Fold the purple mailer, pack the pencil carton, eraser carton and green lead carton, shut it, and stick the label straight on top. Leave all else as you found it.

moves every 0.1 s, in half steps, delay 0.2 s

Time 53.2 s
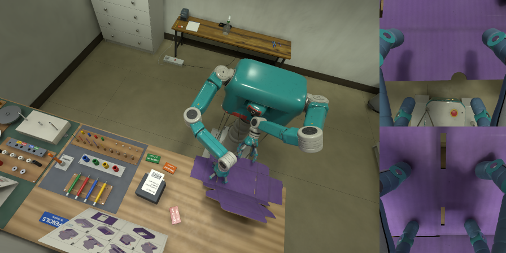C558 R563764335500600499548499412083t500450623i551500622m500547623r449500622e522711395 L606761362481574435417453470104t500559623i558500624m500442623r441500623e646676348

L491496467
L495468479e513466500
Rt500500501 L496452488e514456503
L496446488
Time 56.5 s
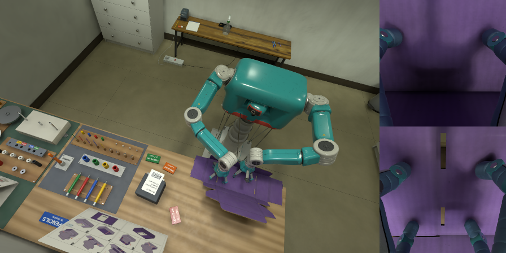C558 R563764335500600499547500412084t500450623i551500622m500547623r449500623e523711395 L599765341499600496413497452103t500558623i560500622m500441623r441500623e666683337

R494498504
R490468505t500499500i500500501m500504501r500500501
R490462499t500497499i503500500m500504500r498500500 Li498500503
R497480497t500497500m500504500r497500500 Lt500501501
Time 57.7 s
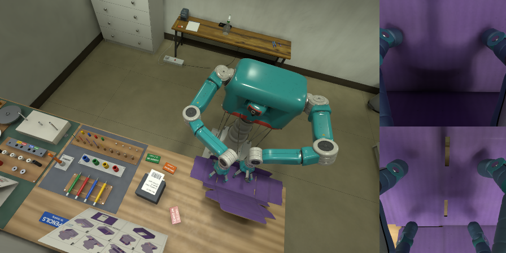C558 R562759336500600499547499412093t500446623i554500623m500553623r447500623e521709395 L599765340499600494413497452104t500558623i559500623m500441623r441500624e665682337

hold
Lr500500499
hold
R481492506t500510500i491500500m500491500r508500500 Lm500501500
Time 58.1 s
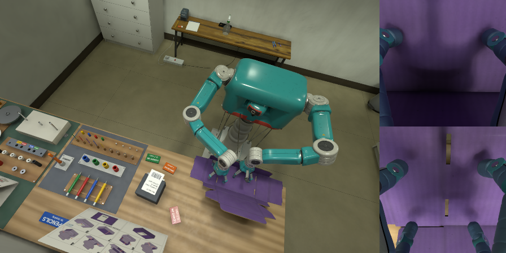C558 R561759336500600499547500412093t500446623i554500623m500553623r447500623e521709395 L599765340499600494413496452104t500558623i559500623m500441623r441500624e665682337

R447472524t500513500i488500500m500488500r512500500
R421462538499500496500i488500500m500488500r512500500 Lt500501500i496500502
R416462546496500486500t500506500i488500500m500488500r512500500e415484567
R428470547494500470500t500506500i488500500m500488500r512500500
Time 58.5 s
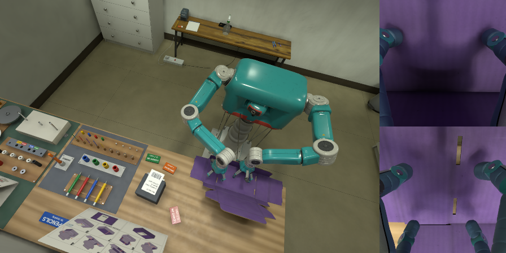C558 R554755340500600499547499412075t500456623i545500623m500545623r455500623e512707401 L599765340499600494413496452103t500558623i559500623m500442623r441500623e665682337

R449480541491500454500t500511500i488500500m500488500r512500500
R468488535487500447500t500512500i488500500m500488500r513500500 Lr500500501
R480492533484500443500t500512500i488500500m500488500r513500500 Lt500502500
R484494533485500442500t500512500i488500500m500488500r513500500 Lm500499500
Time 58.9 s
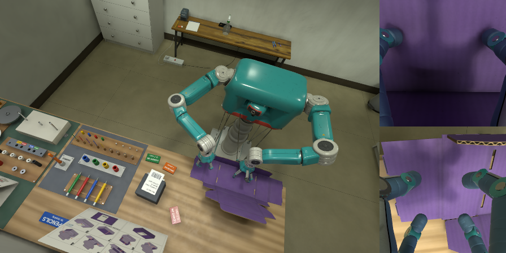C558 R542749350525597492545481413052t500466623i532500623m500532623r468500623e496709420 L599765340499600494413497452103t500559623i559500623m500442623r441500623e666683337

R485496531485500440500t500512500i487500500m500487500r513500500
R491502537485500442500t500511500i494500500m500494500r506500500 Lr501500500
R502512549485500446500t500505500i494500500m500494500r505500500
R521526561489500460500t500502499i495500498m500495498r506500498
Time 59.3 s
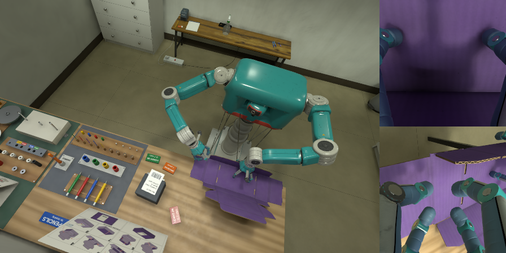C558 R540747358563576481531453417023t500481623i518500624m500518624r482500624e490720439 L599765340499600494412497452104t500559623i559500623m500441623r441500623e665683337

R540542565495500479500t500507496i486500494m500486494r514500493 Li495500502
R543540551t500504499i495500498m500495498r505500498e499516551
R522522523t500507498i492500496m500492496r508500496e499502521 Lm500501501
Rt500508496i489500494m500489494r511500494
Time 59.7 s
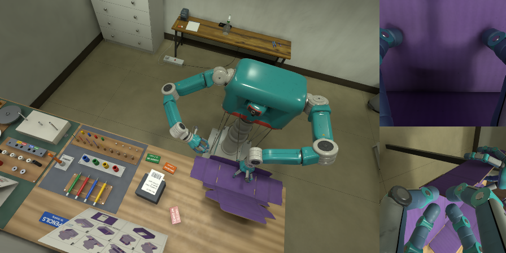C558 R547753371579557476518441421007t500488621i509500621m500509621r492500620e489728455 L599765340499600494412497452104t500559623i559500623m500441623r442500623e666683337

Rt500496502i505500503m500505503r494500503 Lm500501500
Rm500506503 Lm500501500
R515506486r493500503
R544516471
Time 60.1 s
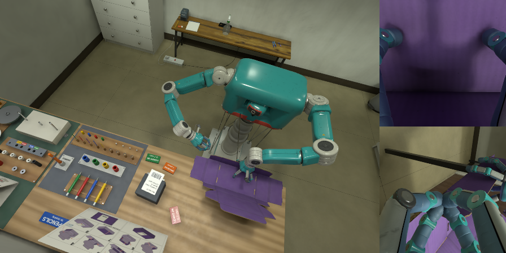C558 R548755373578557476518441421007t500489622i509500621m500509622r492500621e489728455 L599765340499600494412497452104t500559623i559500623m500441623r442500623e666682337

R548520455
R525514443i501500500
R501508437
R489504435502498501500 Li494500503r500500499
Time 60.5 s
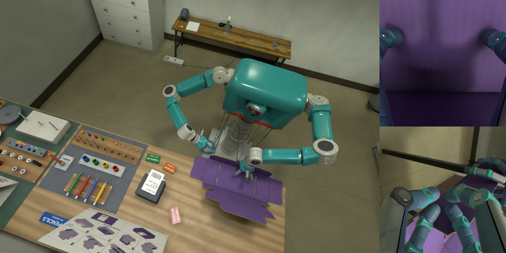C558 R556758367579557476518442421014t500486623i513500623m500513623r487500623e493732446 L599765340499600494412497452104t500559623i559500623m500442623r442500623e665682337

R492502432502492501500 Lt500502501
R501500430500484500500
R516502436500478500500m500502501 Lr499500500
R533502442500474500500 Lm500500499
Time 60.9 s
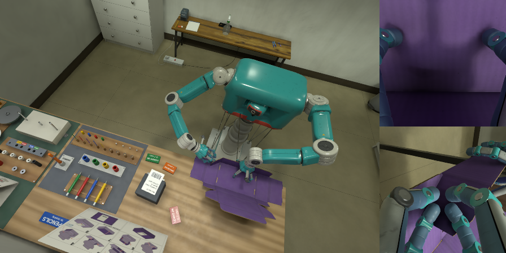C558 R555758354579557480522442421013t500486623i513500623m500512623r486500623e498732432 L599765340499600494412497452103t500559623i559500623m500442623r442500623e666682337

R545500452499472502500 Lt500502500i494500502
R553500464499466502500m500503501
R557502478502464501500 Lm500499500
R558502493502464501500m500501500
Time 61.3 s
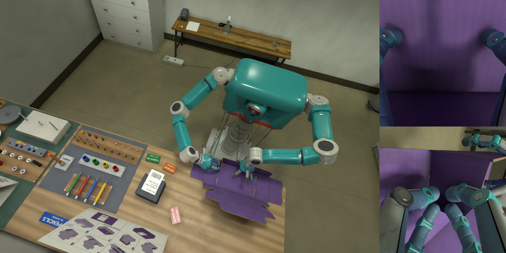C558 R562758343582557496537442428013t500486623i513500623m500513623r486500623e509730414 L599765340499600494413496452103t500559624i559500623m500442623r441500623e666682337

R548502502500468500500
R538502507500474500500m500499500 Li493500502
R525502507500484500500i502500501m500499500
Lr501500501
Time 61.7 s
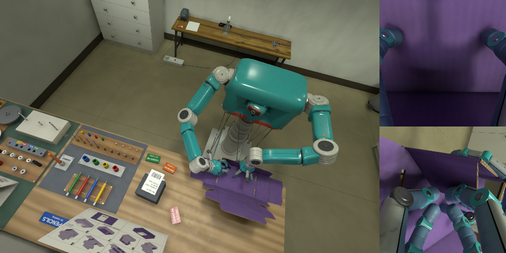C558 R574758343580557517554442440015t500486623i513500623m500514623r486500623e519728404 L599765340499600494412496452104t500559623i559500623m500441623r441500623e666682337

R480500495500510500500 Li493500503m500501501
R443500486502532501500e452504538
R417502490502548501500e430508564 Lt500502500
R408504501501554498500e423512585
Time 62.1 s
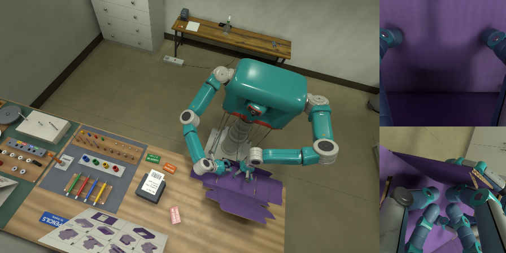C558 R573758344580558516554442439014t500486623i513500623m500514623r486500623e515729407 L599765340499600494412496452105t500559623i559500623m500441623r441500623e666682337

R408504514501554498500 Lm500501500
R408504520501552498500i499500500
R410502502500552500500 Li492500503
R415502465500550500500
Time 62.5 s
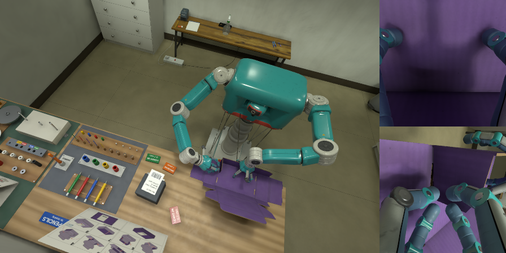C558 R554758345580558484526442423014t500486623i514500624m500514623r486500623e500731427 L599765340499600494412496452104t500559623i559500623m500441623r441500624e666682337

R429502430501540498500
R450504408501526498500
R468504399502516501500
R473504397501514503500 Lr500500499
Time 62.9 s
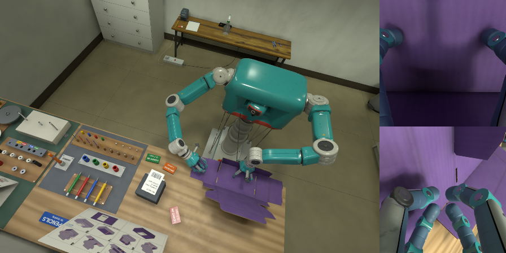C558 R537759336571557459500442419014t500486623i513500624m500514623r486500623e499730428 L599765340499600494412497452103t500559623i559500623m500442623r441500624e665682337

R475504398500514500500
R481504404500512500500
R496504420500510500500
R528502446 Lm500500499
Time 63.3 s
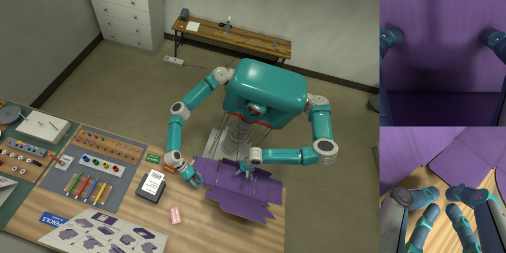C558 R532759315567557452492442419014t500486623i513500624m500514623r486500623e511725409 L599765340499600494412497452103t500559623i559500623m500442623r442500623e665682337

R545504480501504503500
R542502519e467522539
R525502549500502500500e443528565 Lm500499500
R518504564e444526569
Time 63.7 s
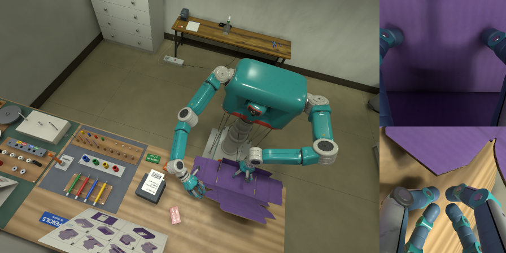C558 R538759307564558450489442419014t500486623i513500624m500514623r486500623e513725407 L599765340499600494412497452103t500559623i559500623m500442623r441500623e665682337

R521508567i501500500 Li491500503r500500501
R522504565
R525504562501496498500
R530502553501494498500i502500500
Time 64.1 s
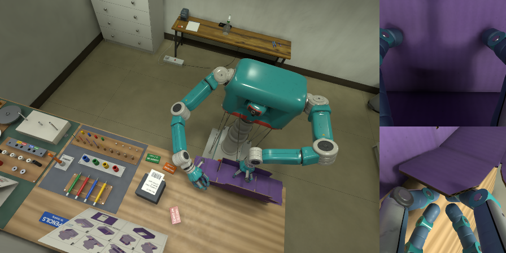C558 R543759321564558449488442420014t500486623i513500623m500514623r486500623e503729421 L599765340499600494412497452104t500559623i559500623m500441623r441500623e665682337

R540500542501490498500 Li491500502m500500501
R551500529500480500500
R555502511500476500500 Lm500501501
R561502494i502500501
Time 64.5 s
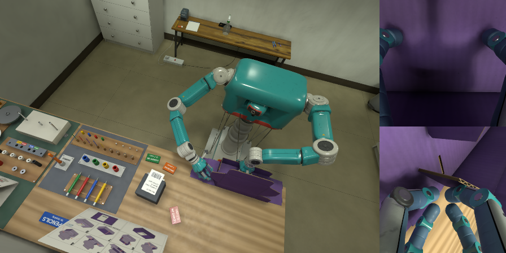C558 R551759332567557453493442419014t500486623i513500623m500514623r486500623e500732427 L599765340499600494412497452105t500559623i559500623m500440623r441500623e665682337

R560502481i502500501
R552500472502508501500 Li491500503m500501500r501500500
R531500473502512501500i499500500
R487500493500504500500i499500500m500501500e492492504
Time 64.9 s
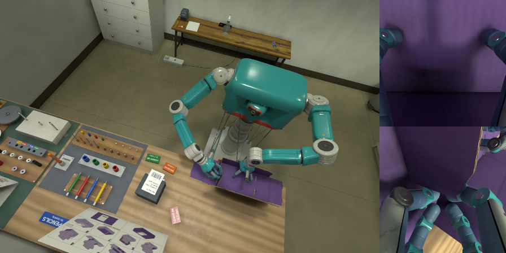C558 R564759331571557458499442419014t500486623i514500623m500513623r486500623e505733421 L599765340499600494412496452104t500559623i559500623m500441624r441500623e666682337

R450500514500496500500
R431500520
R428502519501496498500
R426502518 Li490500503
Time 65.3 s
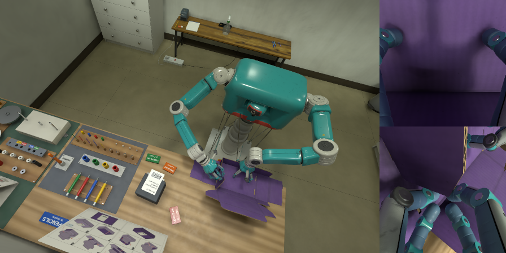C558 R560759332570558457498442419014t500486623i514500623m500514623r486500623e502731425 L599765340499600494412496452104t500559623i559500623m500442624r442500623e666682337

R435502515
R459502507
hold
Lm500500499r500500499
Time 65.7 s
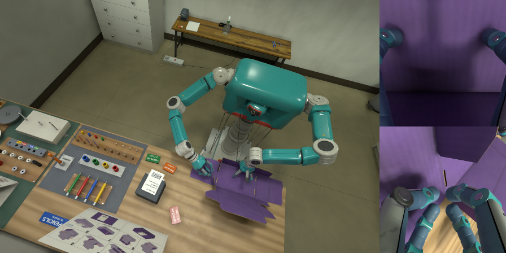C558 R546758337571557458498442419015t500486623i514500623m500514623r486500623e498731430 L599765340499600494412496452104t500559623i559500623m500442624r442500623e666682337

hold
R493498508500502500500t500495500i506500500m500506500r494500500
R474492544499508497500t500486500i514500500m500514500r486500500 Lr499500500
R453488579496514492500t500483500i517500500m500517500r483500500
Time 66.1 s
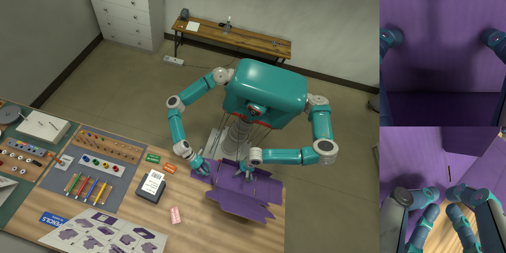C558 R545759337571557458498442419015t500486623i514500623m500514623r486500623e498731431 L599765340499600494412497452104t500559623i559500623m500442623r442500623e665682337

R446486593495516490500e457486621
R450490593493516489500e468486625
R460510583490516486500
R474530567487516483500
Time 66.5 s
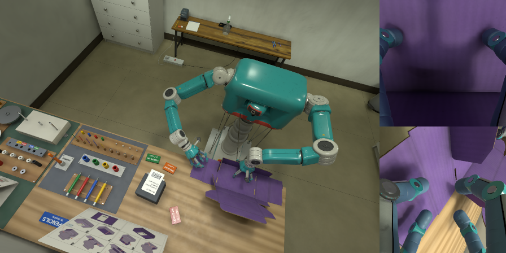C558 R536755354568552449488439422047t500469623i529500623m500530623r471500623e490729456 L599765340499600494412497452104t500559623i559500623m500441623r441500623e665682337

R494544540486512480500 Lm500500501r501500501
R516546516487508483500 Li489500503
R536536494493504489500 Lt500501501
R552520480
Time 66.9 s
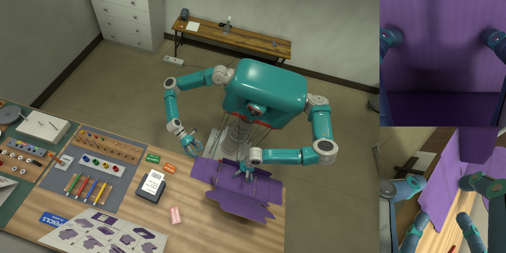C558 R533762367568538437472434430050t500468623i531500623m500532623r469500623e494738472 L599765340499600494412497452104t500559623i559500623m500441623r441500623e665683337

R557508476
R557502478500498500500
R552494480e496496469
R542484483502494501500e490486469
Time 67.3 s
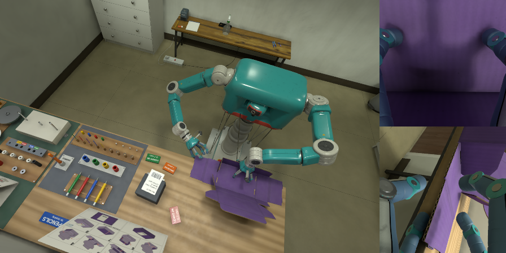C558 R544765364569534436470434432050t500468623i531500623m500532623r468500623e496742468 L599765340499600494412496452104t500559624i559500623m500441623r441500623e666682337

R526472488505488504500e486476467
R511464493507480509500e483470464
R504464495510468514500
R501464492512460519500 Lt500502500
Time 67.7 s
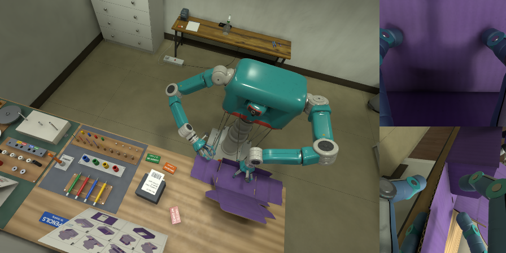C558 R552761362572537441475434429050t500468623i531500623m500532623r468500623e493737461 L599765340499600494412496452104t500559624i559500623m500441623r441500624e666682337

R500462489511456523500
R500460489509454522500r503500499
R499458485508456524500 Lr500500499
R500454477508464524500
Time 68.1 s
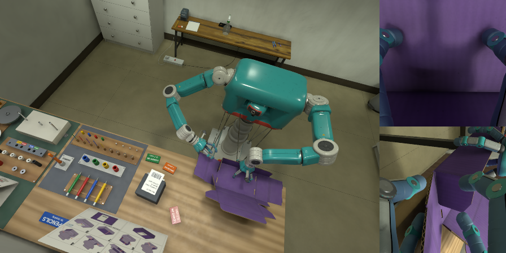C558 R553753362579552467507439421050t500468623i531500623m500532623r466500624e491729446 L599765340499600494412496452104t500559623i559500623m500441623r441500624e666682337

R505450462507482522500r504500499 Lm500501499
R507450450504498518500
R511454440504506514500
R514460437503510510500
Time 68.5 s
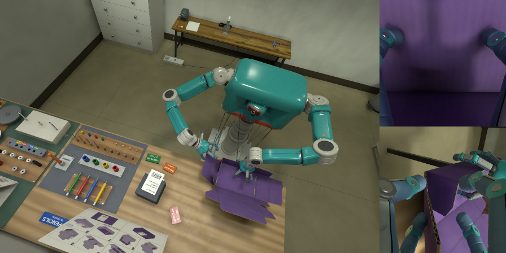C558 R554743357574566486533447422050t500468623i531500623m500532623r468500623e493719430 L599765340499600494412496452103t500559623i559500623m500442623r441500623e666682337

R517468434501514504500 Lt500501499i488500502m500499500
R521472435499514502500r501500500
R535478444499510502500 Lm500499501r500500501
R543484458 Li488500503
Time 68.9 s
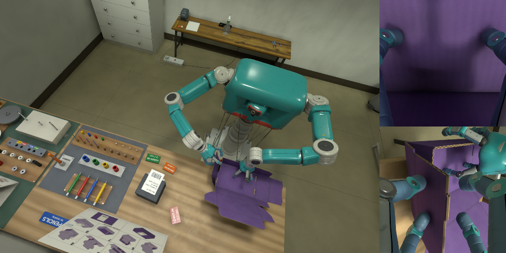C558 R557735344569570481529450419050t500468623i531500623m500532623r470500623e498714418 L599765340499600494412497452104t500559623i559500623m500442622r441500623e665683337

R527494478 Lt500501501
Rr500500501
Lm500501500
Rr499500501 Lt500500501
